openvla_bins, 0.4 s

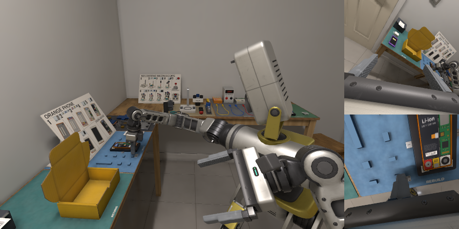R -201 191 990, -10 93 35, 9 -34 94, 0. L 74 157 408, -88 34 35, 0 -71 70, 110. Camera 1322, -2 -94 -34

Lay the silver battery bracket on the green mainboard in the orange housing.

124 137 137 129 125 137 0 128 128 128 128 128 128 255
